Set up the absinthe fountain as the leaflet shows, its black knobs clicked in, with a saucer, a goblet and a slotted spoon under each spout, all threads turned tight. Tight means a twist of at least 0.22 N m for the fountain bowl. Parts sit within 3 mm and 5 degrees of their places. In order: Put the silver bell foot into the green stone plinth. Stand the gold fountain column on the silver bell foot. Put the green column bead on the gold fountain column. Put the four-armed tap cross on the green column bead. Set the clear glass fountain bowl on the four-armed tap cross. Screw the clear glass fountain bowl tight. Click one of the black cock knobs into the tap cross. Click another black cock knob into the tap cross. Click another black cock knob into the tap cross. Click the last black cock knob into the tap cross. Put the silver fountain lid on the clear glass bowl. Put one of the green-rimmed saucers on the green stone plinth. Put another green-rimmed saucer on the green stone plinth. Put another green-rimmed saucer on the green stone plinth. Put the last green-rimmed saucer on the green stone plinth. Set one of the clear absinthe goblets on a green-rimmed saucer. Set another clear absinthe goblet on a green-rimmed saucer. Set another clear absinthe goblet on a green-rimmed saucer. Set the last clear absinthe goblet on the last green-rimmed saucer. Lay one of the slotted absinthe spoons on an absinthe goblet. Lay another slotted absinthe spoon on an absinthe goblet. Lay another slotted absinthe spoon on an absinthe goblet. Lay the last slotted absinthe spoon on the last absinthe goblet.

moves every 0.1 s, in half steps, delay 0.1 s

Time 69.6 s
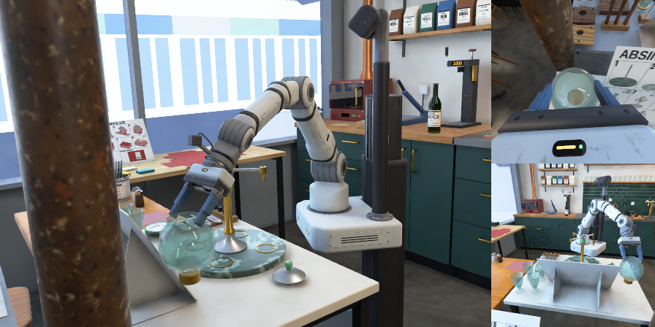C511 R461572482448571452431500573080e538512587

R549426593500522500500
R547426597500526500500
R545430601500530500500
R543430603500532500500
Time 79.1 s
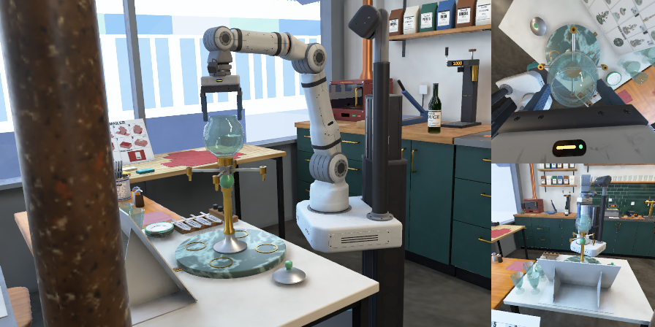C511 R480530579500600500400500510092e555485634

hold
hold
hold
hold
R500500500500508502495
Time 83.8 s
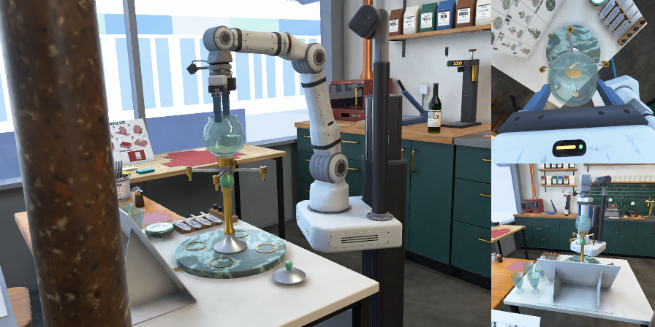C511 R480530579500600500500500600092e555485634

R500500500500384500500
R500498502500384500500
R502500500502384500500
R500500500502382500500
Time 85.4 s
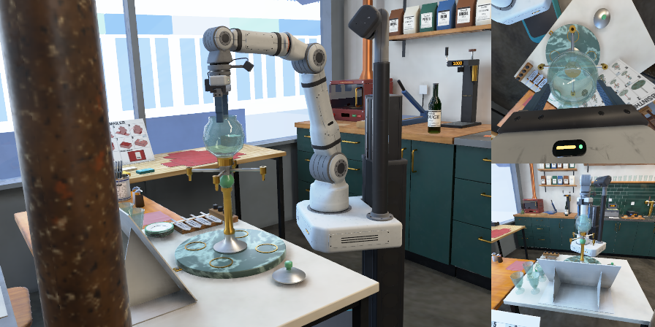C511 R480530579500600500509500400092e555485634

R500500500500470500500
hold
R502498500500500500484
R500500500
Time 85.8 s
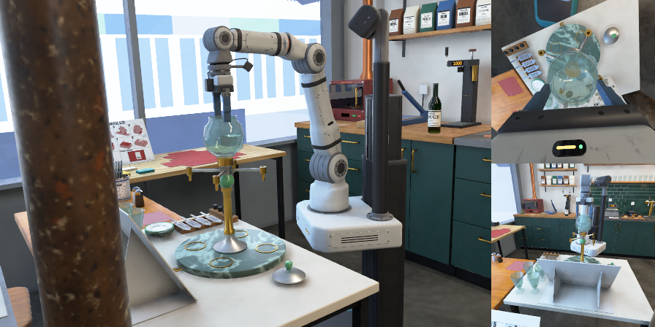C511 R480530579500600500531500405092e555485634

R500500500
hold
hold
hold
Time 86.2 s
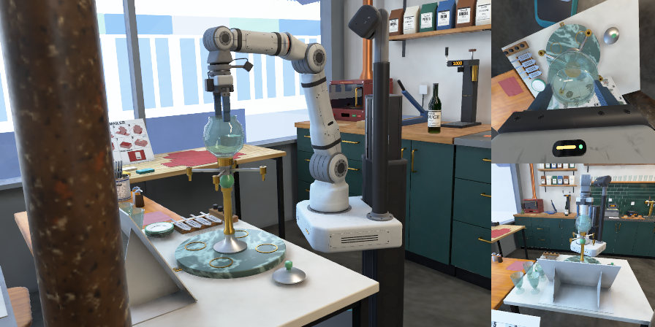C511 R480530579500600500531500405080e555485634

R500500500500508500500
R500500500500546500495
R500500500500586500500
R500500500500610500500
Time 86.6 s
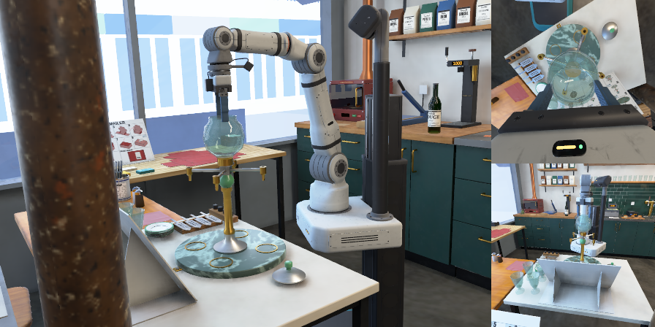C511 R480530579500600500511500401080e555485634

R500500500500616500500
R500500500500616500500
R500500500500616500500
R500500500500616500500
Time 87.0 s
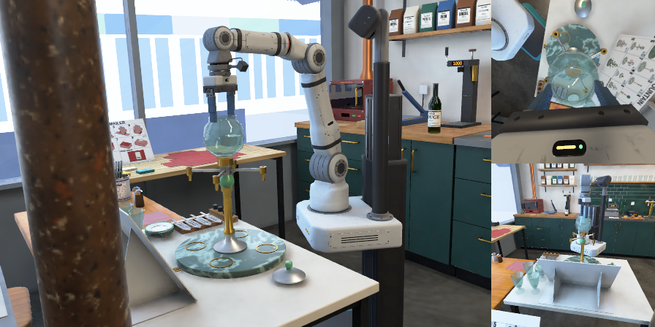C511 R480530579500600500429500429080e555485634

R500500500500616502500
R500498500500616502500
R500498498500616502500
R500498498498616502500
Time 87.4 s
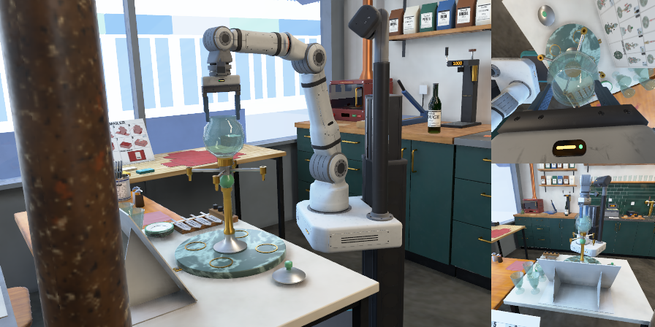C511 R480530579500600500400500493080e555485634

R500498500498616502500
R500498500500616502500
R500498500500616502500
R500498500500616502500
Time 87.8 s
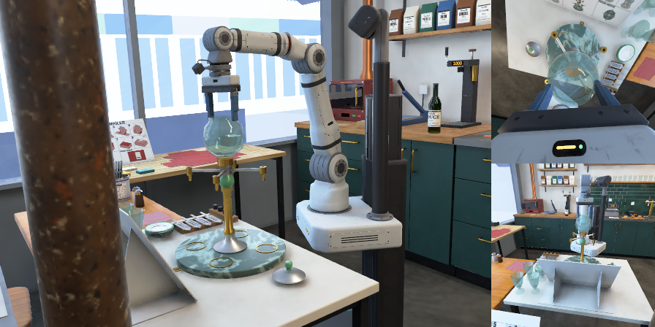C511 R480530579501600500433500574080e554486634

R500498500500616502500
R500498500500616502500
R500498500500616502500
R500498500500616502500
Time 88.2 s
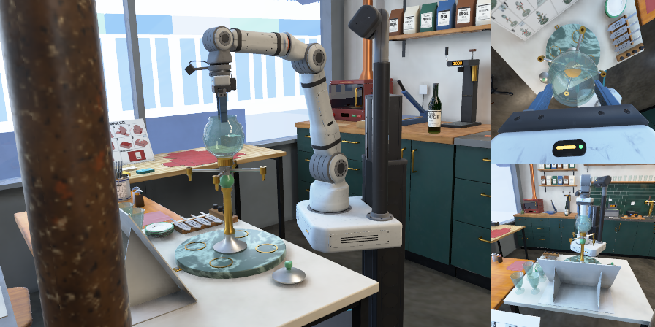C511 R480530579501600500507500600080e555485634

R500498500500616502500
R500498500500616502500
R500498500500616500500
R500498500500614500500
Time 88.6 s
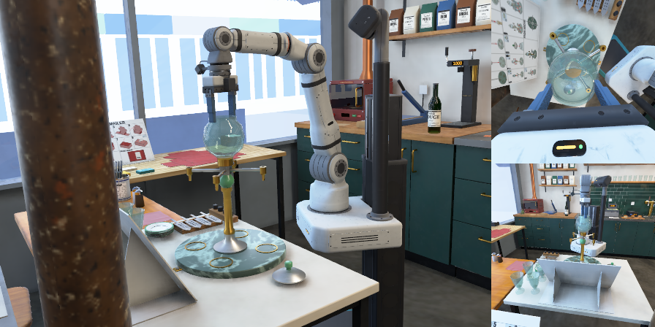C511 R480530579500600500577500564080e555485634

R500498500500614500500
R500498500500616500500
R500498500500616500500
R500498500500616500500
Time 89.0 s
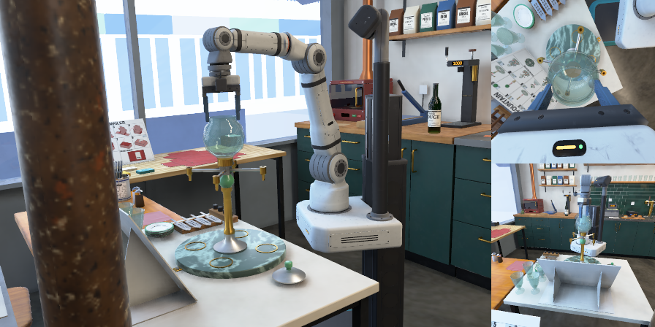C511 R480530579500600500599500489080e555485634

R500498500500608500500
R500498500500572500500
R500498500500530500500
hold
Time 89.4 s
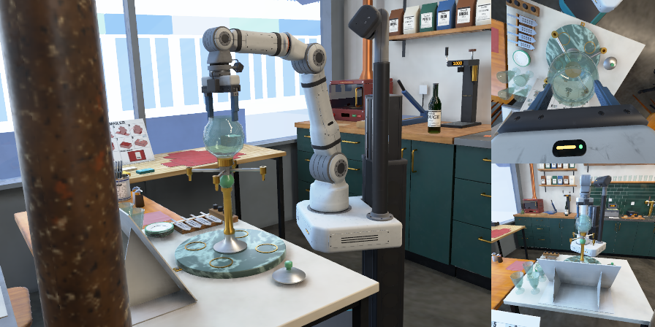C511 R480530579500600500581500441080e554486634

hold
hold
hold
R500496500
hold
hold
R500496500500500500512
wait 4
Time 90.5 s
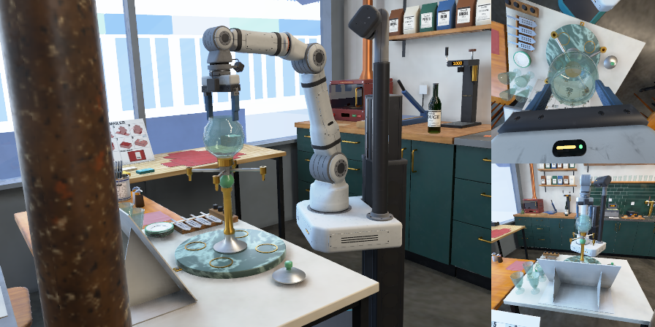C511 R480530579500600500581500441092e554485634

hold
R502500500500476500500
R502500500500434500500
R500500500500398500500
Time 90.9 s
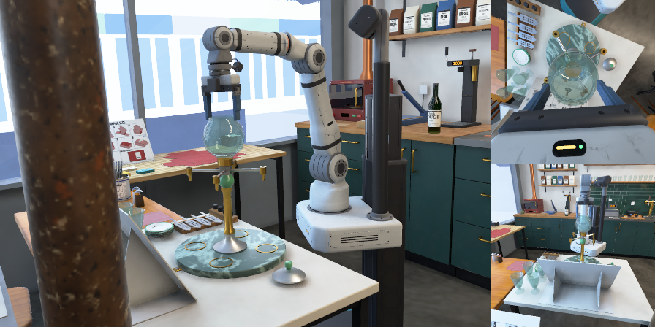C511 R480530579500600500590500457092e555485634

R500500500500384500500
R500498500500384500500
R500498500500384500500
R500498500500384500500
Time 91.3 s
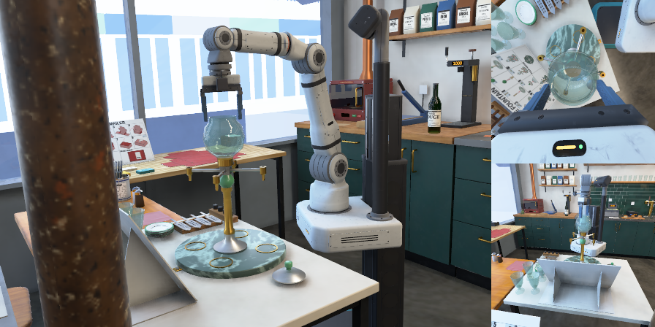C511 R480529579500600500594500535092e555485634

R500500500500382500500
R500500502502382500500
R500500502502384500500
R500500500500384500500
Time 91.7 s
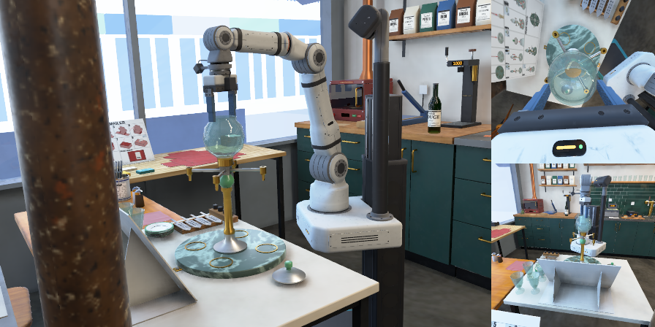C511 R480530579500600500539500592092e555485634

R500500500500384500500
R500500500500384500500
R500500500502384500500
R500500500502384500500
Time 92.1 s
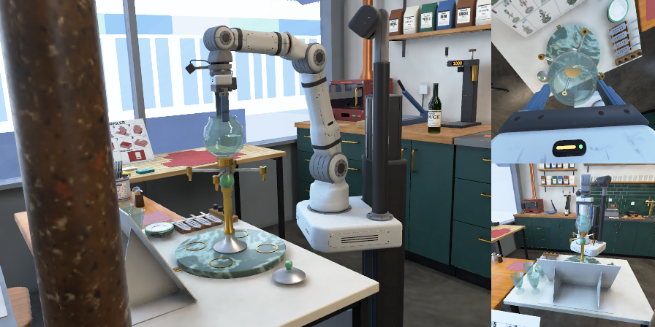C511 R480530579500600500461500592092e555485634

R500498500502382500500
R500498500500382500500
R500500500500384500500
R500500500500384500500
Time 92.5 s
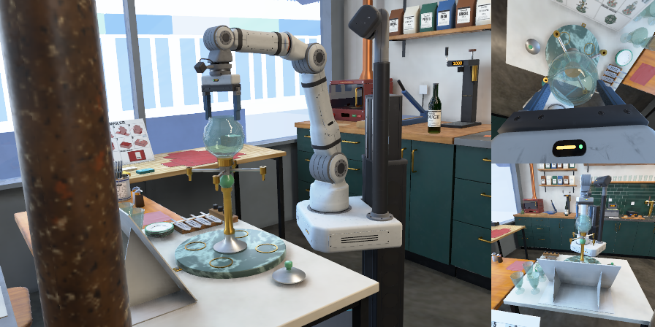C511 R480530579500600500406500535092e555485634

R502500500502384500500
R500500500502384500500
R500500500500384500500
R500500500500382500500
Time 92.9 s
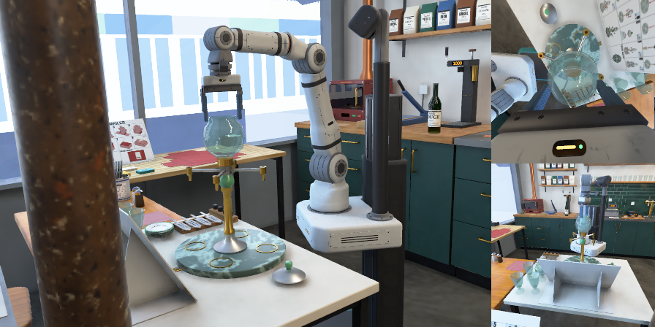C511 R480530579500600500410500457092e555485634

R500500500500382500500
R500500500502384500500
R500498500500384500500
R500498500500384500500
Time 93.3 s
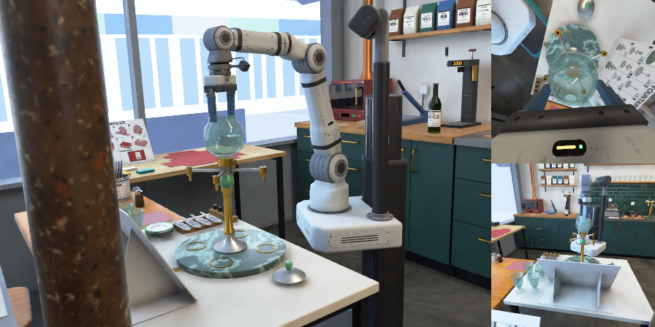C511 R480530579500600500469500405092e555485634

R500500500500384500500
R500500500500408500500
R500500500500450500500
hold
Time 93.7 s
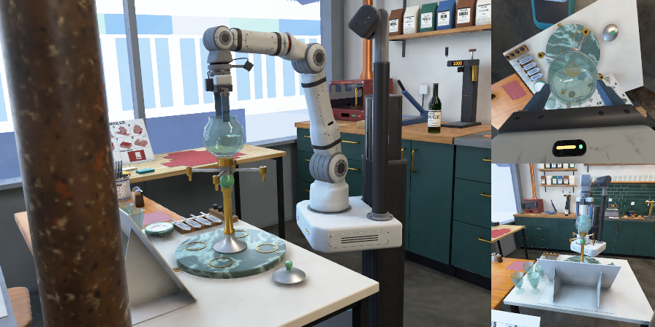C511 R480530579500600500530500405092e555485634

hold
R500500500500500500484
hold
hold
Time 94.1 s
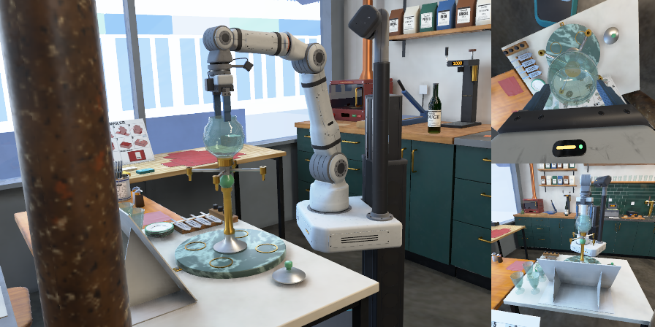C511 R480530579500600500531500405083e555485634

hold
hold
hold
R500500500500524500495
R500500500500568500500
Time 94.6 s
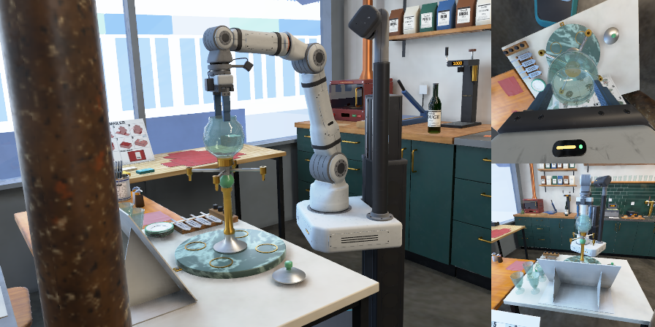C511 R480530579500600500526500403080e555485634

R500500500500602500500
R500500500500614500500
R500500500500616500500
R500500500500616500500
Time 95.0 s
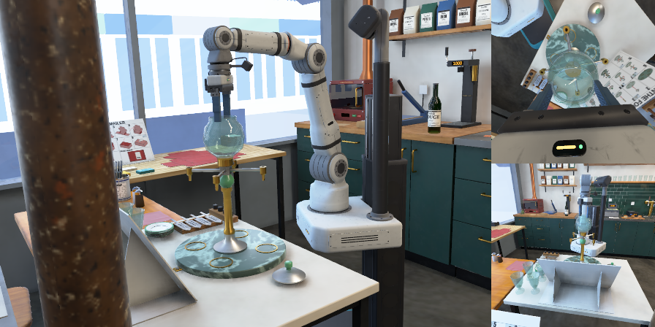C511 R480530579500600500454500411080e555485634

R500500500500616500500
R500500500500616500500
R500500500500616500500
R500500500500616500500
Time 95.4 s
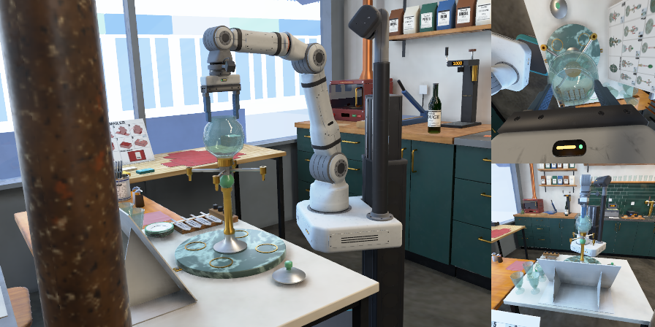C511 R480530579500600500404500472080e555485634

R500500500500616502500
R500498500500616502500
R500498500500616502500
R500498500500616502500
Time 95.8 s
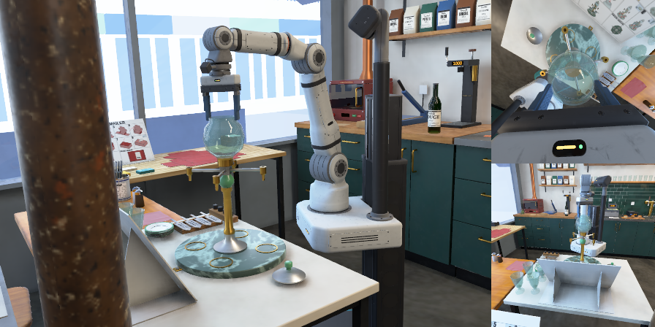C511 R480530579501600500414500550080e554486634

R500498500500616502500
R500498500500616502500
R500498500500616502500
R500498500500616502500
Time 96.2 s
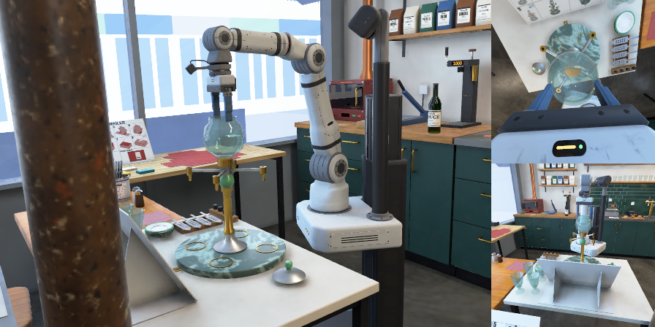C511 R480530579501600500467500594080e554486634

R500498500500616502500
R500498500500616502500
R500498500500616502500
R500498500500616500500
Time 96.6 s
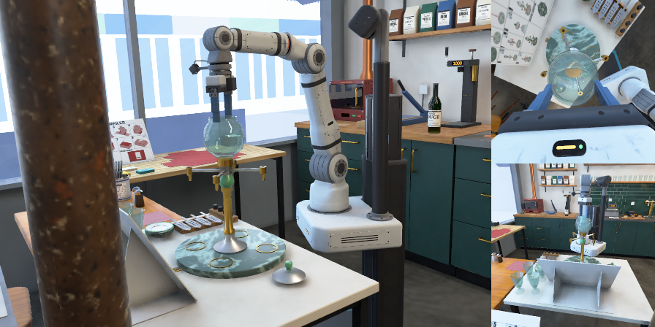C511 R480530579500600500554500584080e555485634

R500498500500616500500
R500498500500616500500
R500498500500616500500
R500498500500616500500
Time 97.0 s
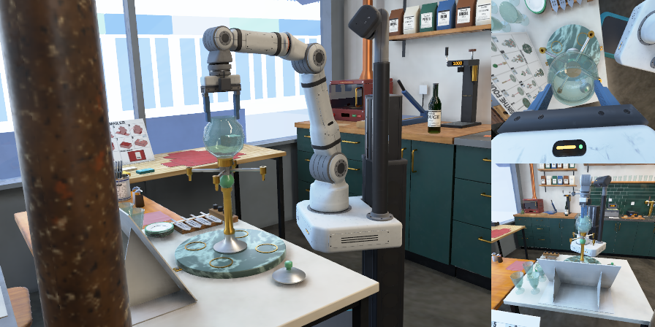C511 R480530579500600500598500519080e555486634

R500498500500616500500
R500498500500616500500
R500498500500592500500
R500498500500548500500
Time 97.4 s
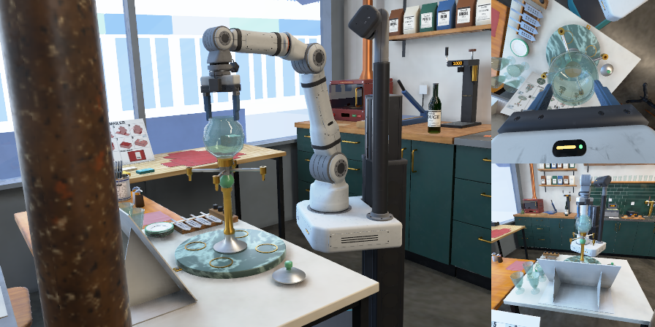C511 R480530579501600500584500446080e554486634

R500498500500514500500
hold
hold
R500498500500500500512
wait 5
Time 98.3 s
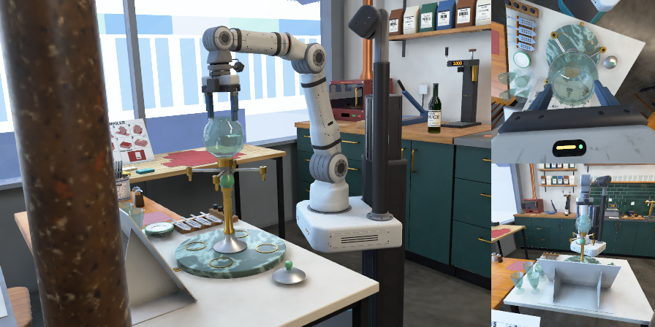C511 R480530579501600500581500441080e554486634

hold
hold
R500500500500492500500
R502500500500456500500
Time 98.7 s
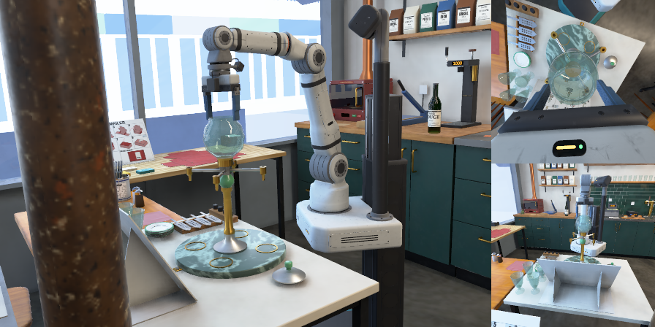C511 R480530579501600500581500441092e554486634

R502500500500414500500
R500500500500388500500
R500500500500384500500
R500500500500384500500
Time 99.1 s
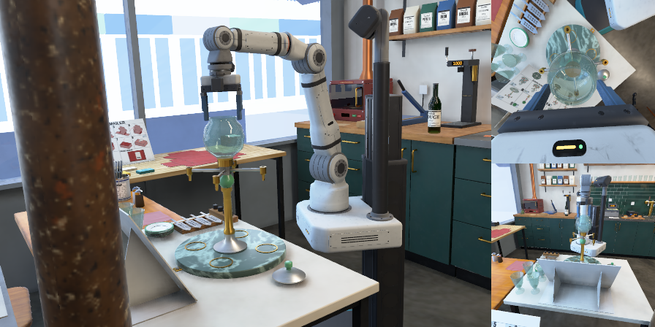C511 R480530579500600500600500496092e555486634

R500498500500384500500
R500498500500382500500
R500500500500382500500
R500500502502384500500
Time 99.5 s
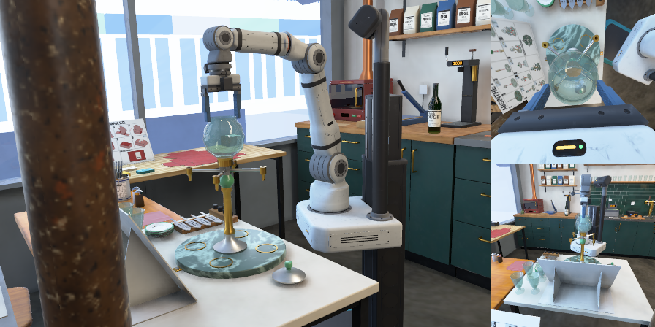C511 R480530579500600500579500561092e555485634

R500500502502384500500
R500500500500384500500
R500500500500384500500
R500498500500384500500
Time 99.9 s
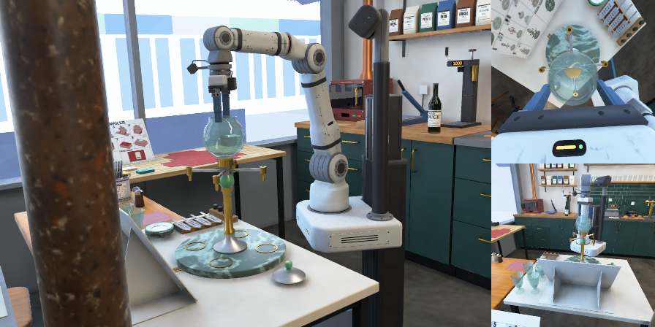C511 R480530579500600500500500600092e555485634

R500498500502382500500
R500500500502382500500
R500500500502384500500
R500500500500384500500
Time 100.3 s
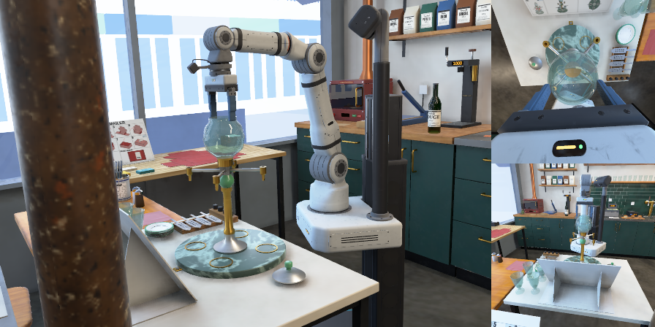C511 R480530579500600500428500569092e555485634

R500500500500384500500
R500500500500384500500
R502500500502384500500
R500500500502384500500
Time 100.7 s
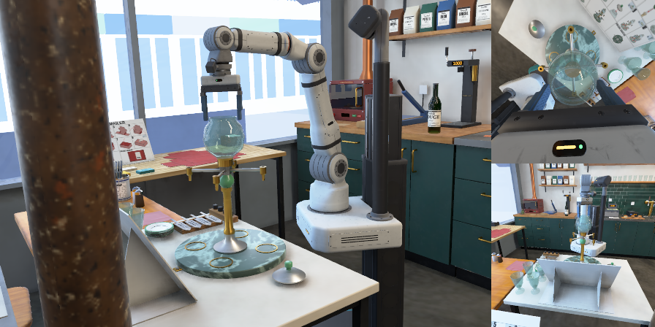C511 R480530579500600500400500496092e555485634

R500500500500382500500
R500498500500382500500
R500498500500384500500
R500500500500384500500
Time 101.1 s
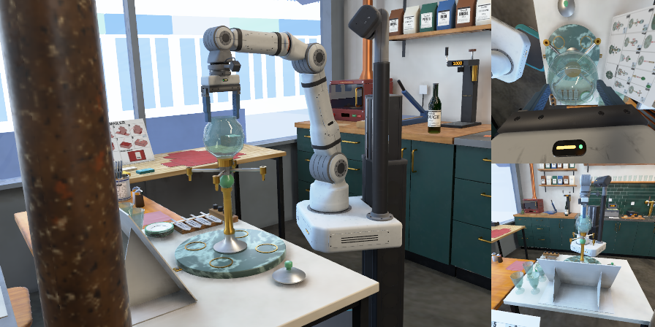C511 R480530579500600500434500425092e555485634

R500500500500384500500
R500500500502384500500
R502498500502390500500
R500500500500428500500
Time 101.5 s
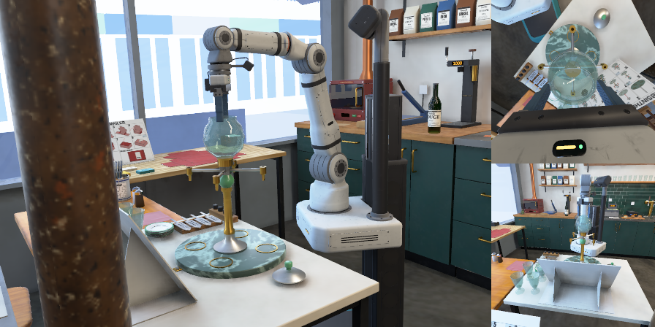C511 R480530579500600500499500400092e555485634

R500500500500470500500
hold
R500500500500500500484
hold
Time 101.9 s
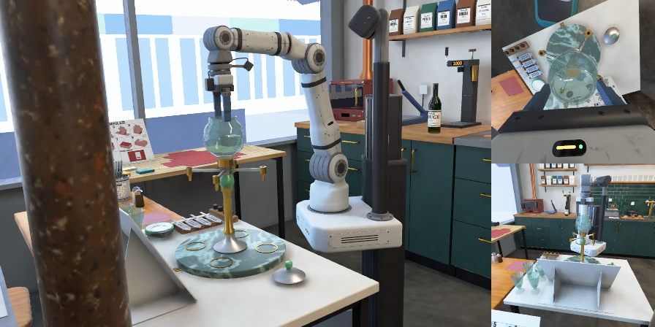C511 R480530579500600500531500405092e555485634

hold
hold
R500500500500508500500
R500500500500546500495
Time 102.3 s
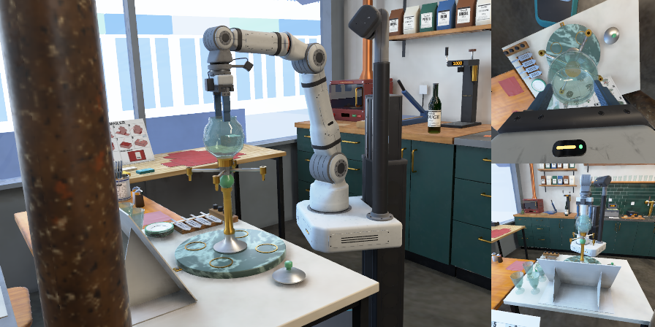C511 R480530579500600500530500405080e555485634

R500500500500586500500
R500500500500610500500
R500500500500616500500
R500500500498616500500
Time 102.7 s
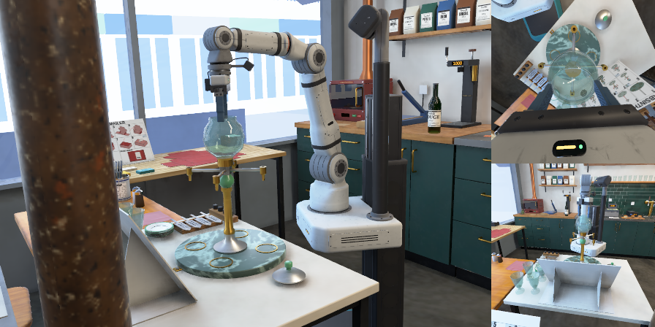C511 R480530579500600500482500402080e555485634

R500500500498616500500
R500500500498616502500
R500500500498616502500
R500498500498616502500
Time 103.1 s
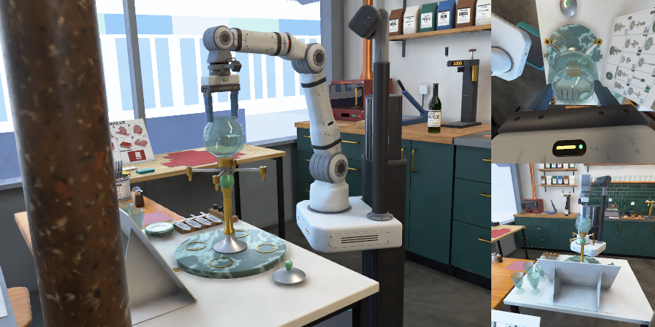C511 R480530579500600500411500454080e555485634

R500498500498616502500
R500498500498616502500
R500498500498616502500
R500498500500616502500
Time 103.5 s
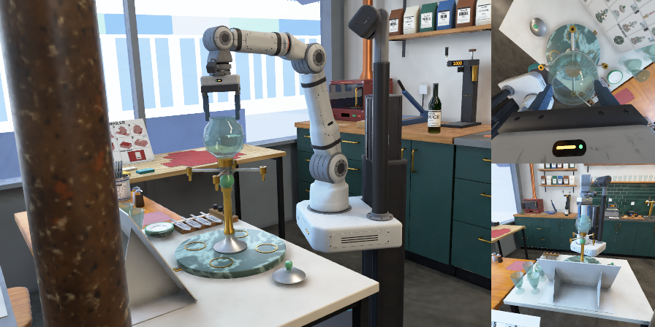C511 R480530579500600500403500523080e554486634

R500498500500616502500
R500498500500616502500
R500498500500616502500
R500498500500616502500
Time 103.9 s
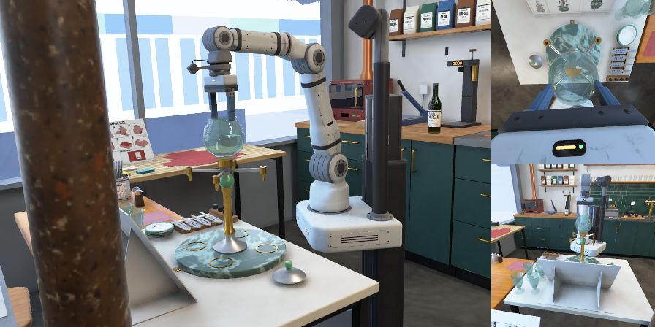C511 R480530579501600500458500591080e554486634

R500498500500616502500
R500498500500616502500
R500498500500616500500
R500498500500616500500
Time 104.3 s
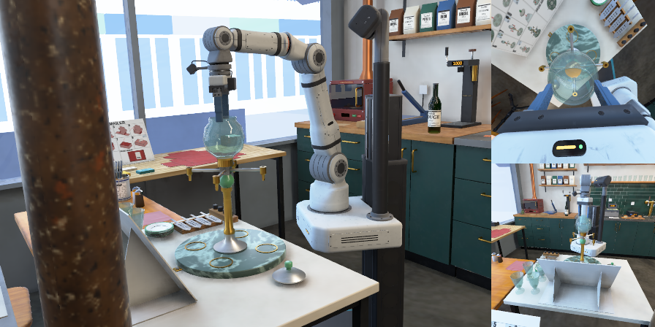C511 R480530579500600500537500593080e555485634

R500498500500616500500
R500498500500616500500
R500498500500616500500
R500498500500616500500
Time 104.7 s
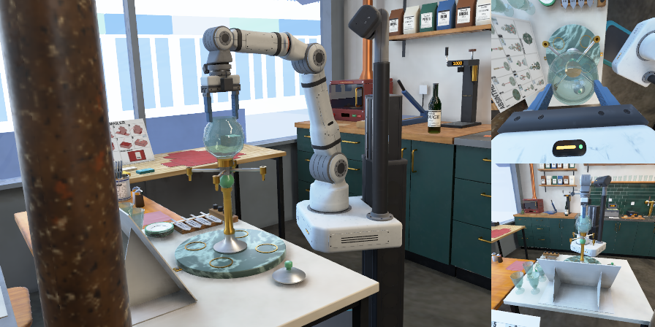C511 R480530579500600500593500538080e555485634

R500498500500616500500
R500498500500616500500
R500498500500608500500
R500498500500570500500
